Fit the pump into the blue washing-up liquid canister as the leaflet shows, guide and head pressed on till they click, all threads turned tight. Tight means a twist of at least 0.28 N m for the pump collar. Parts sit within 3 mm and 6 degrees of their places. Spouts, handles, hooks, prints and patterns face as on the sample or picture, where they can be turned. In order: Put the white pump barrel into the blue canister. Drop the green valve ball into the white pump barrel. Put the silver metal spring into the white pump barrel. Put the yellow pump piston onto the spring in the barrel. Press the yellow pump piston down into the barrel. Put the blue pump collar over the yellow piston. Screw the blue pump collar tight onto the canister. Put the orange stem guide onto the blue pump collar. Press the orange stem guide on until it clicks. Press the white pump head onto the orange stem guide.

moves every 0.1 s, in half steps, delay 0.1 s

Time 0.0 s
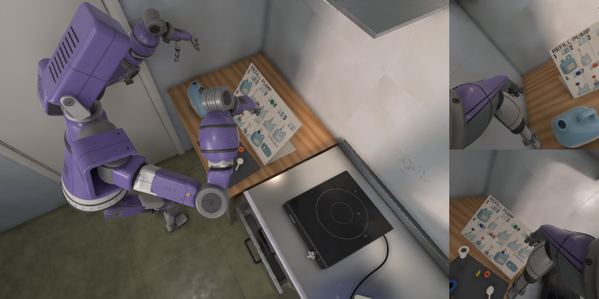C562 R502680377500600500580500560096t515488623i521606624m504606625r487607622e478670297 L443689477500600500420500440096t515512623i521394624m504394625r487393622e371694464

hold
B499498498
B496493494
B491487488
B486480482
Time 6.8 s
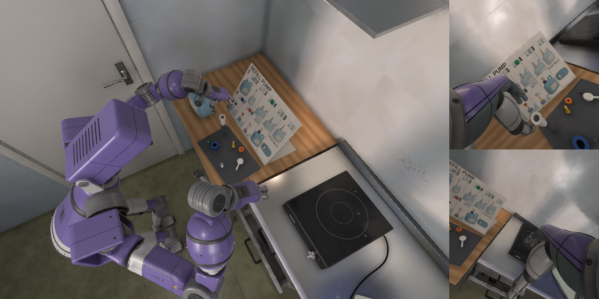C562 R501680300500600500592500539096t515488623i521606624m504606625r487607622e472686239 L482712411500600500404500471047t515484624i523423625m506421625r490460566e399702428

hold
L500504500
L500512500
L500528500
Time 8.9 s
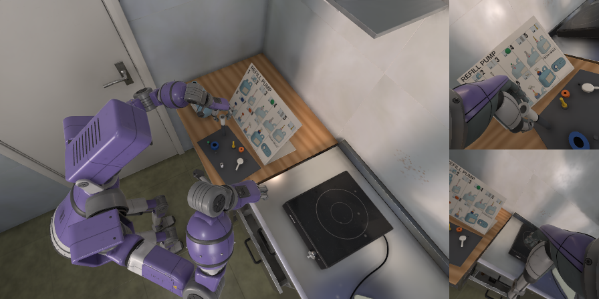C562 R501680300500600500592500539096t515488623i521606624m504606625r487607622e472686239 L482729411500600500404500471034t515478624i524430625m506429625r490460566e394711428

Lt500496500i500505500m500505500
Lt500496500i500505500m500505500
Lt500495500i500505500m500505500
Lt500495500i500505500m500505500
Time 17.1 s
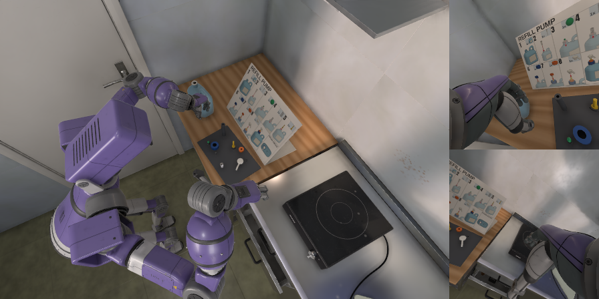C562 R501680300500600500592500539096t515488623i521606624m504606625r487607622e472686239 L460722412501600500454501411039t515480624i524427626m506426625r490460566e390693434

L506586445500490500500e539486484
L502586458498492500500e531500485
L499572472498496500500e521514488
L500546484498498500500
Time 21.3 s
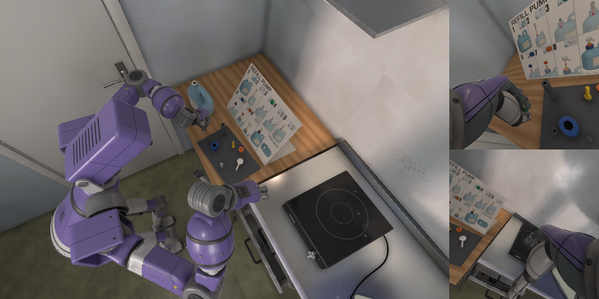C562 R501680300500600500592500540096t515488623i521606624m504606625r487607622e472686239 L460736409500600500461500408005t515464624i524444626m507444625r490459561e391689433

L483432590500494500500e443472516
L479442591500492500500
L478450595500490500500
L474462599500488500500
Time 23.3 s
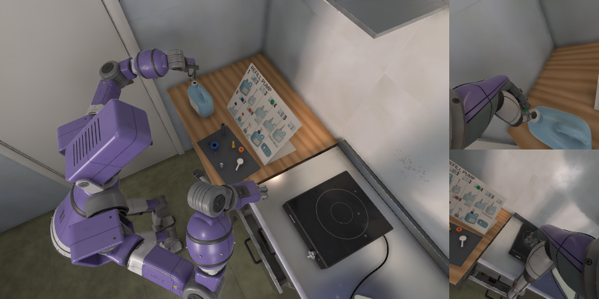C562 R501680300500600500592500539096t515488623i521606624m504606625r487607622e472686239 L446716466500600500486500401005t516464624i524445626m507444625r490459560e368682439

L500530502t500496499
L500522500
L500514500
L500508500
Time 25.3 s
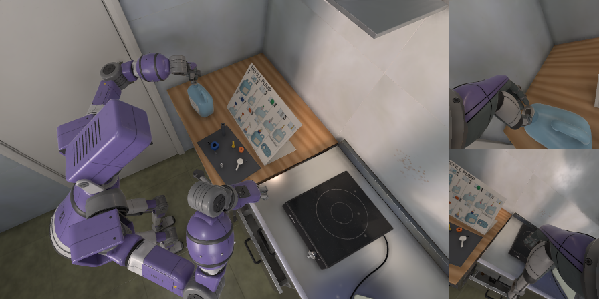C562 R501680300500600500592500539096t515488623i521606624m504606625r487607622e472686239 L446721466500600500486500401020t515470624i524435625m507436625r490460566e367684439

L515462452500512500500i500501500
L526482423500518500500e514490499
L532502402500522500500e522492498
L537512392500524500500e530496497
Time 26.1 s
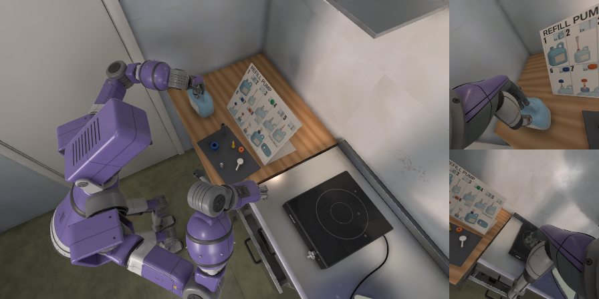C562 R501680300500600500592500540096t515488623i521606624m504606625r487607622e472685239 L455716437500600500464500407019t515470624i524436625m507436625r490460566e377681437

L537512390500526500500e561498484
L537516394500524500500
L537522392498526500500
L536530396498526500500
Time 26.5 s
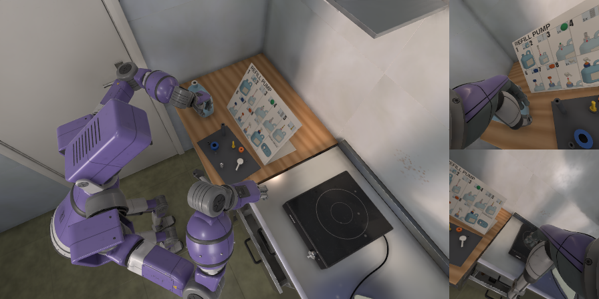C562 R501680300500600500592500539096t515488623i521606624m504606625r487607622e472686239 L464719412500600501446501416019t515470624i524436625m507436625r490460566e389681434

L534534400500524500500e563510471
L532542400500524500500e563510467
L532546402500524500500
L532556404498526500500
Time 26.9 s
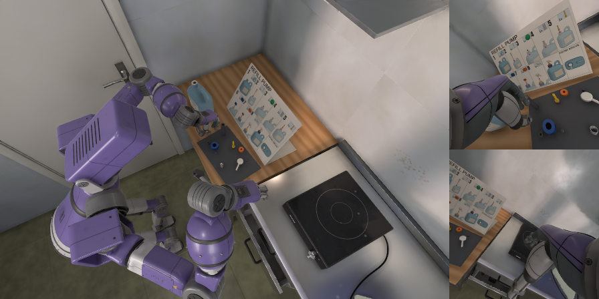C562 R501680300500600500592500539096t515488623i521606624m504606625r487607622e472686239 L471726391500600500432500427019t515470624i524436625m507436625r490460566e402684428

L529558411498524500500
L526558419498522498500
L523552429500518498500e541526464
L515536452500512500500e528514475
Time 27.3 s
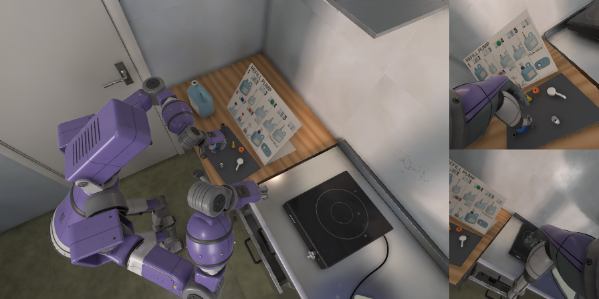C562 R501680300500600500592500539096t515488623i521606624m504606625r487607622e472686239 L476736374499600500422500438019t515470624i524436625m507436625r490460566e414690420

L509522469500508500500
L505510487
hold
L500500500
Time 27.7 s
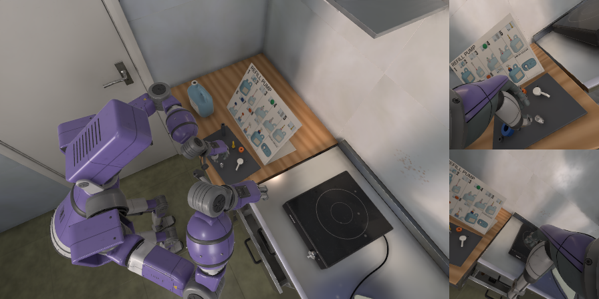C562 R501680300500600500592500539096t515488623i521606624m504606625r487607622e472686239 L479743365500600500417500445019t515470624i524436625m507436625r490460566e418693416

hold
L500500500t500503500i500497500m500497500
L500508500t500505500i500495500m500495500
L500518500
L500534500
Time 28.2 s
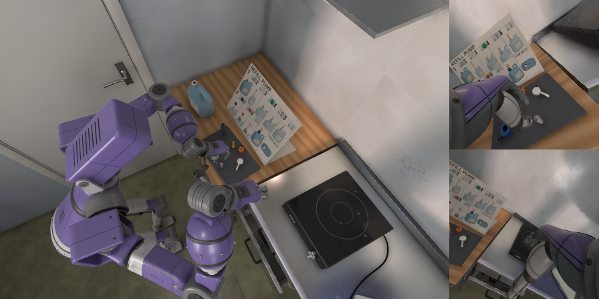C562 R501680300500600500592500540096t515488623i521606624m504606625r487607622e472686239 L479744365500600500417500445026t515473624i524433625m507433625r490460566e418693415

L500546502
L500552500
L500550500e498520498
L500542500
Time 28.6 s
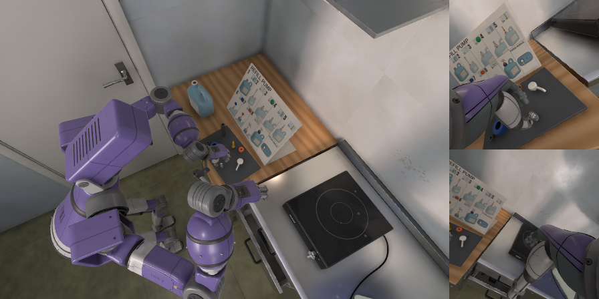C562 R501680300500600500592500539096t515488623i521606624m504606625r487607622e472686239 L479754365500600500417500445028t515475624i524431625m507431625r490460566e418698415

L500532502
L498524500
L500514500
L500506500
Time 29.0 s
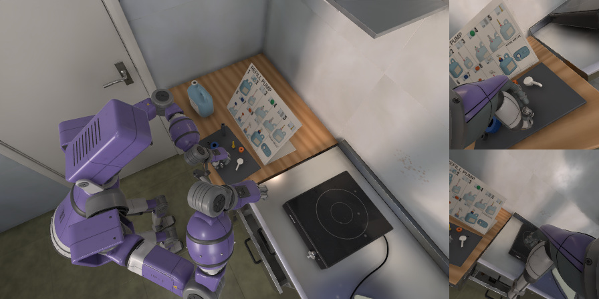C562 R501680300500600500592500539096t515488623i521606624m504606625r487607622e472686239 L479760365500600500417500445029t515475624i524431625m507431625r490460566e418701414

hold
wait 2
Lt500495500i500504500m500505500
hold
Lt500495500i500504500m500505500
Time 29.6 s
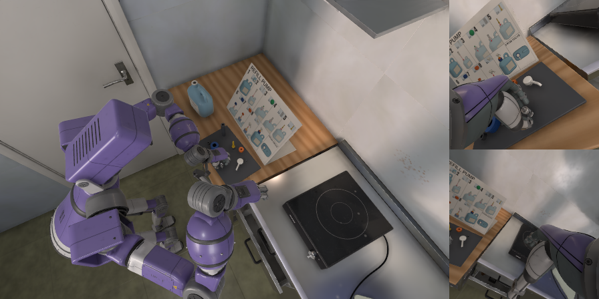C562 R501680300500600500592500539096t515488623i521606624m504606625r487607622e472686239 L479760365500600500417500445027t515474624i524432625m507432625r490460566e417702414

Lt500496500i500505500m500505500
Lt500497500m500505500
Lt500496500i500505500m500505500
Lt500496500i500505500m500505500
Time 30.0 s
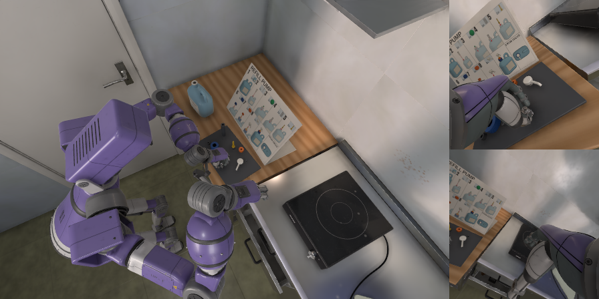C562 R501680300500600500592500539096t515488623i521606624m504606625r487607622e472686239 L479760365500600500417500445014t515468624i524438625m507439625r490460566e417702414

Lt500496500i500505500m500505500
Lt500501500m499500500
Lt500495498i499501499m499502498
Lt500492498i499501499r500500497
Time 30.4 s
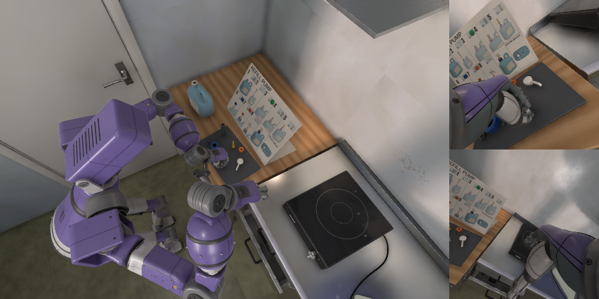C562 R501680300500600500592500539096t515488623i521606624m504606625r487607622e472686239 L479760365500600500417500445010t515467625i524442626m507443626r490460566e417702414

Lt500493498
L500494500t500495499m500502500r500500497
L500484500t500496499i500503499r500499498
L500464500r500499498
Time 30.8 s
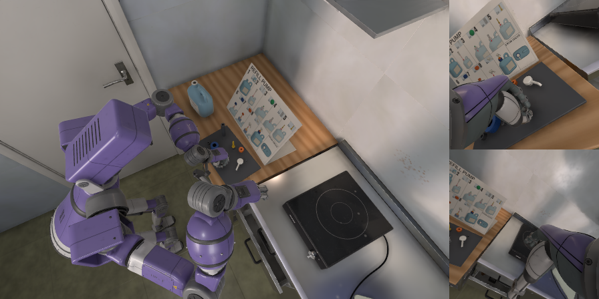C562 R501680300500600500592500539096t515488623i521606624m504606625r487607622e472686239 L479760365500600500417500445008t515465624i523441625m506443625r490460563e418701414

L500444500m500503499
L499426506e499458510
L494418517500498500500e492452517
L487418531500494500500e480454524
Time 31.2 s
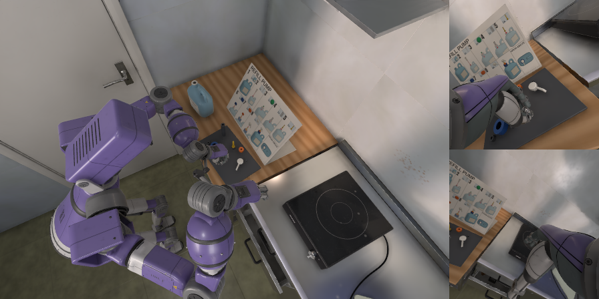C562 R501680300500600500592500539096t515488623i521606624m504606625r487607622e472686239 L479749365500600500417500445008t515466624i524442625m506443626r490459561e418696416

L479420548500492500500e467456534
L473424565500490502500
L469430574500488502500t500495499r500500499
L468432582500484500500t500494498i499503499
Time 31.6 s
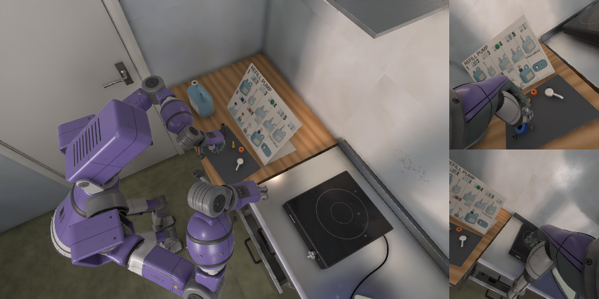C562 R501680300500600500592500539096t515488623i521606624m504606625r487607622e472686239 L475733374500600500420500440008t515466624i524442625m506443626r490459561e411687422

L468440584500482500500
L467446588500480502500r500499499e439470532
L467454592500476502500m500503498
L468462596500472500500
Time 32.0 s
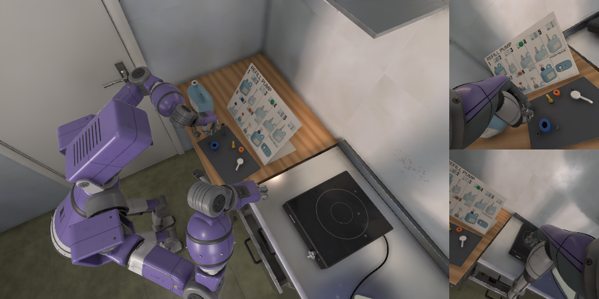C562 R501680300500600500592500540096t515488623i521606624m504606625r487607622e472686239 L469720392500600500427500431008t515465624i524442625m506443626r490458560e399682430

L470472596500472500500
L470478600502470500500
L467486606502466502500e446496518
L467492606500462500500e451494513
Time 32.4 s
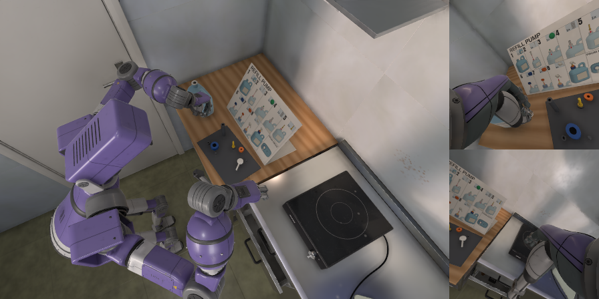C562 R501680300500600500592500540096t515488623i521606624m504606625r487607622e472686239 L462714412500600500443500418008t515465624i524442625m506443625r490458559e387680435

L467494608500460500500
L469498606500462500500
L469498608502462502500
L469496608502462500500
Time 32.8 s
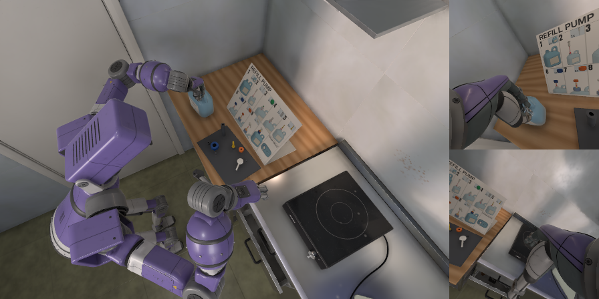C562 R501680300500600500592500539096t515488623i521606624m504606625r487607622e472686239 L455712434500600499467499406008t515465624i524442625m506443625r490458559e378680437

L469496608502462500500
L468498602500464500500e484496504
L473498589500470500500
L481496566502476500500
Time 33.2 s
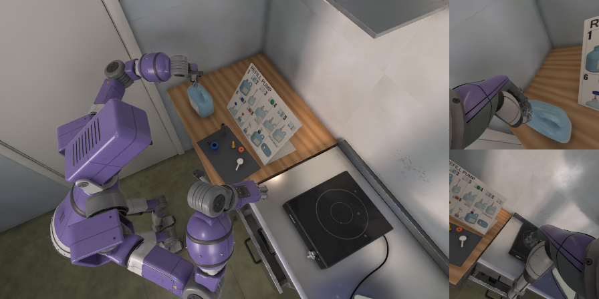C562 R501680300500600500592500539096t515488623i521606624m504606625r487607622e472686239 L449712456500600499493499400008t515465624i524442625m506443625r490458559e374680438

L487498546502484500500
L493500525502490500500
hold
hold
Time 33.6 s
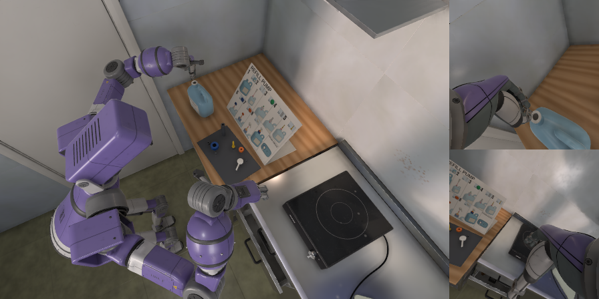C562 R501680300500600500592500539096t515488623i521606624m504606625r487607622e472686239 L446711466500600499506499400008t515465624i524442625m506443625r490458559e373680438

hold
L500508502
L500518504498500498500
L500532504
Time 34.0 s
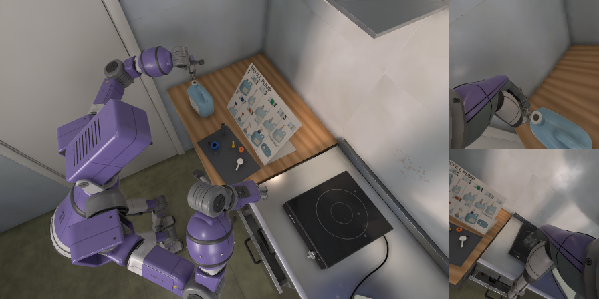C562 R501680300500600500592500539096t515488623i521606624m504606625r487607622e472686239 L446712466500600500506500400008t515465624i524442625m506443625r490458559e373680438

L500538502
L500540500498500500500
L500532500
L500524500
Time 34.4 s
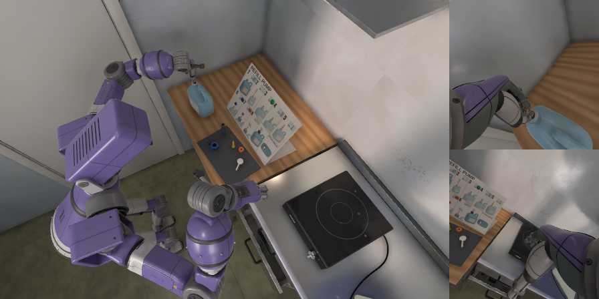C562 R501680300500600500592500540096t515488623i521606624m504606625r487607622e472686239 L446718467501600499506499400008t515465624i524442625m506443625r490458559e372683438

L500514500
L500508500
hold
hold
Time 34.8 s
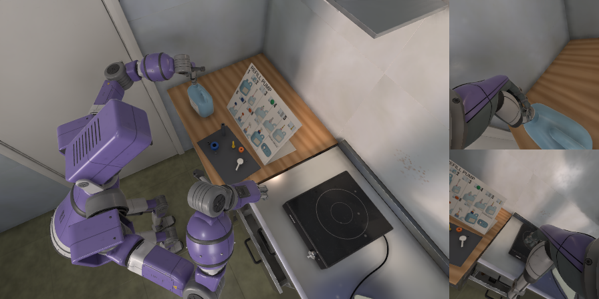C562 R501680300500600500592500539096t515488623i521606624m504606625r487607622e472686239 L446722467501600498506498400008t515465624i524442625m506443625r490458559e372684438

hold
Lt500497500i500502500m500501500
Lt500501500i500501500m500501500
Li500499500m500499500
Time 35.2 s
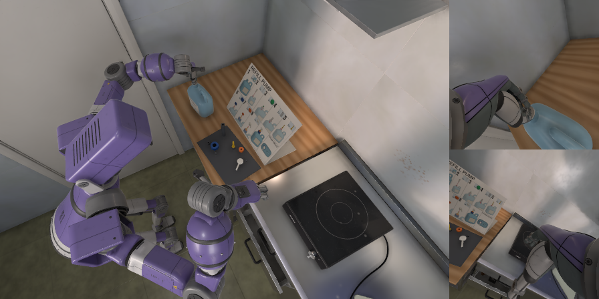C562 R501680300500600500592500539096t515488623i521606624m504606625r487607622e472686239 L446723467501600498506498400009t515466624i524442625m506443625r490458559e372684438

Lt500501500i500498500m500498500
Lt500502500i500497500m500497500
Lt500503500i500496500m500497500
Lt500504500i500495500m500494500r500501503
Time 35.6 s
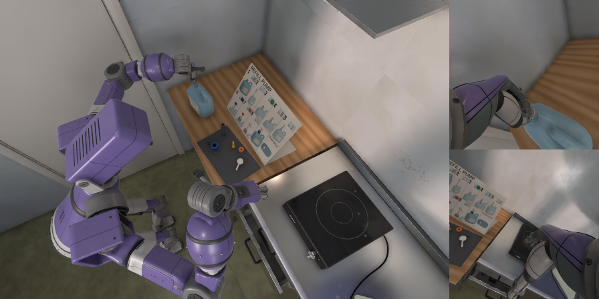C562 R501680300500600500592500539096t515488623i521606624m504606625r487607622e472686239 L446723467501600498506498400012t515468624i524440625m506441625r490458559e372684438

Lr500501504
Lr500501505
Li500499500
L500490500r500501502
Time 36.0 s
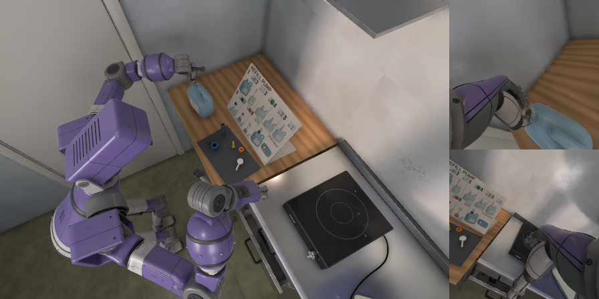C562 R501680300500600500592500539096t515488623i521606624m504606625r487607622e472686239 L446723467501600498506498400021t515471624i524435625m506435625r490459563e372684438

L500472498r500501501
L507458491500504500500r500500501
L516454476500510500500r500500501e512478499
L530466455500518500500
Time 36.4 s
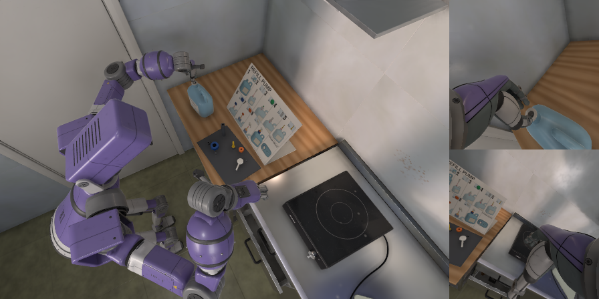C562 R501680300500600500592500539096t515488623i521606624m504606625r487607622e472686239 L446719467501600498506498400022t515472624i524435625m506435625r490460565e372683438

L545488431502528500500
L556506416502534500500
L561512409500536502500
L559512411500534500500e539498492
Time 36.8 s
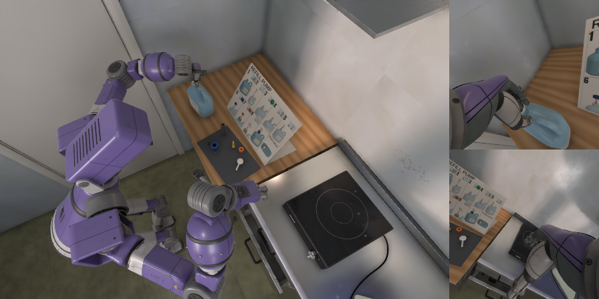C562 R501680300500600500592500539096t515488623i521606624m504606625r487607622e472686239 L455714453501600499488499401022t515472624i524435625m506435625r490460566e377681437

L561512409500536500500
L557512412500536500500
L559514411500536500500
L557518412500534500500
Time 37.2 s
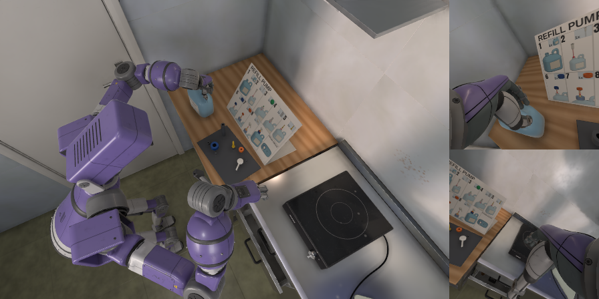C562 R501680300500600500592500539096t515488623i521606624m504606625r487607622e472686240 L467717435500600499463499407022t515472624i524435625m506435625r490460566e386681435

L557522412500532500500e554504478
L555528414500530500500e552504477
L554534416500528500500e552508475
L552540418500526500500e551516473
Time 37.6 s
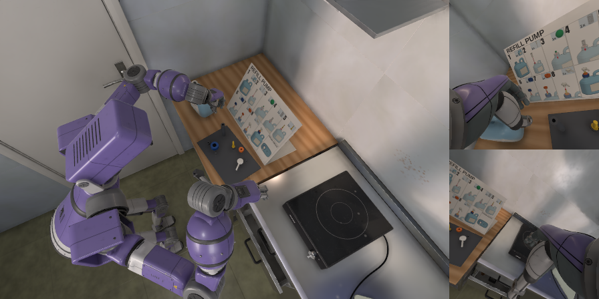C562 R501680300500600500592500540096t515488623i521606624m504606625r487607622e472686239 L477720419500600500445500417022t515472624i524435625m506435625r490460566e397682431

L550546420500524498500e551520471
L547550425500520498500e549522469
L541548431500518500500
L534540444500514500500
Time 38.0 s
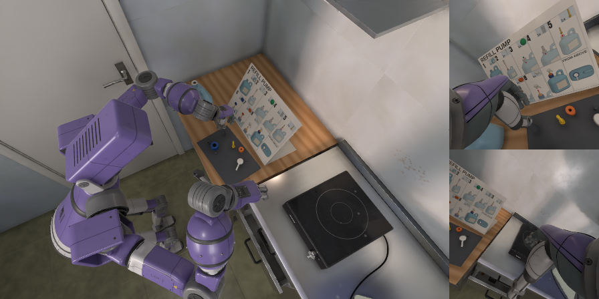C562 R501680300500600500592500539096t515488623i521606624m504606625r487607622e472686239 L489730401500600500430500429022t515472624i524435625m506435625r490460566e408686425

L522528464500508498500
L510516481500504498500
L503506494
hold
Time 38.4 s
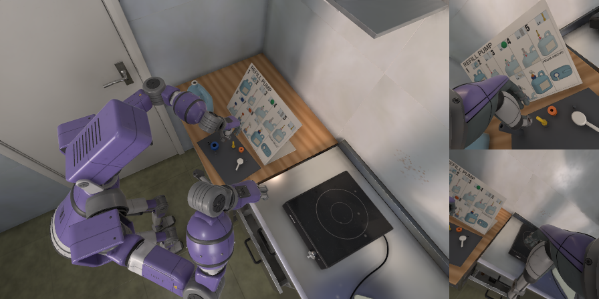C562 R501680300500600500592500539096t515488623i521606624m504606625r487607622e472686239 L494736392500600500425500434022t515472624i524435625m506435625r490460566e414689420

L500500500
hold
L500504500
L500512500
L500524500
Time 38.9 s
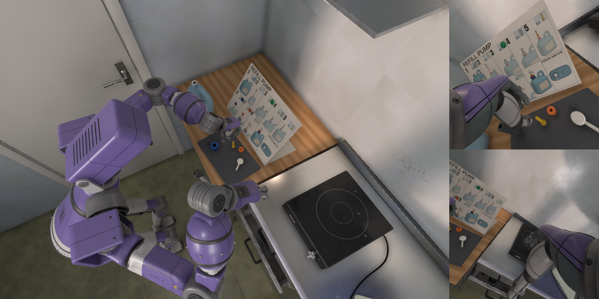C562 R501680300500600500592500539096t515488623i521606624m504606625r487607622e472686239 L494737392500600500425500434022t515472624i524435625m506435625r490460566e414689420

L500540500
L500550500
L500552500e496520500
L500546502e500514498
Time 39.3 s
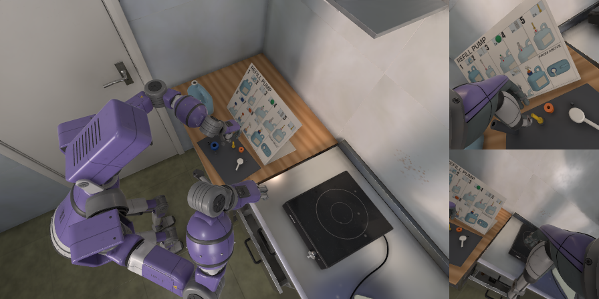C562 R501680300500600500592500539096t515488623i521606624m504606625r487607622e472686239 L494744392500600500425500434022t515472624i524435625m506435625r490460566e414693420

L500538500
L500528500
L500518500
L500510500
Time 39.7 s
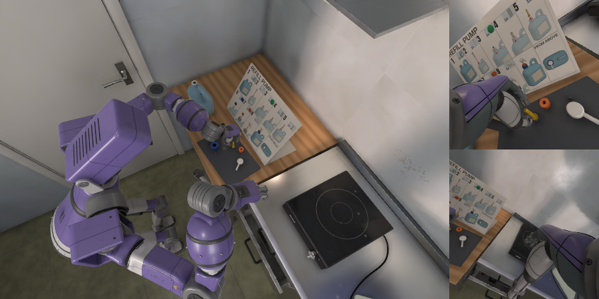C562 R501680300500600500592500539096t515488623i521606624m504606625r487607622e472686239 L494752392500600500425500434022t515472624i524435625m506435625r490460566e414696419

hold
L500500500
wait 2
Lt500495500i500505500m500505500
hold
Lt500495500i500505500m500505500
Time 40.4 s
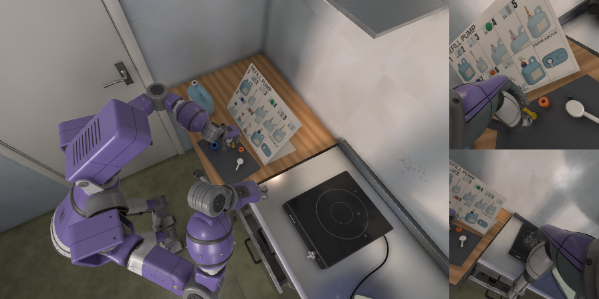C562 R501680300500600500592500539096t515488623i521606624m504606625r487607622e472686239 L494754392500600500425500434020t515471624i524436625m506436625r490460566e413697419

Lt500495500i500505500m500505500
Lt500495500i500505500m500505500
Lt500495500i500506500m500505500
Lt500495500i500506500m500505500
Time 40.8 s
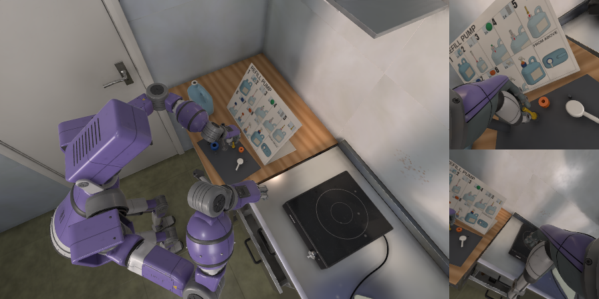C562 R501680300500600500592500539096t515488623i521606624m504606625r487607622e472686239 L494754392500600500425500434006t515464625i524443626m506443626r490460566e413697419

Lt500495500i500506500m500505500
Lt501496499i499502499m500501499
Lt501492497i498503498m500502498r500500497
L500496500t501493497i498503498
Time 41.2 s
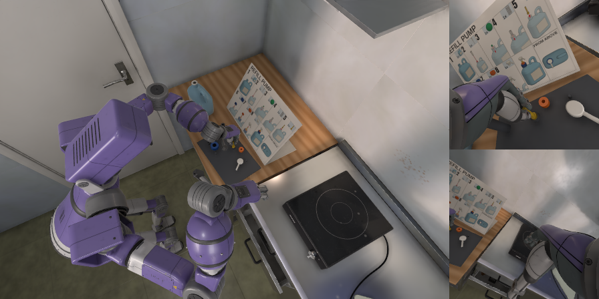C562 R501680300500600500592500539096t515488623i521606624m504606625r487607622e472686239 L494753392500600500425500434000t515462625i525447627m506447626r490460566e413697419

L500484500t501491497i499505498m500505498r500500497
L500464500t502492498i500503499m500505499r500500497
L498442500
L495426507r500499498
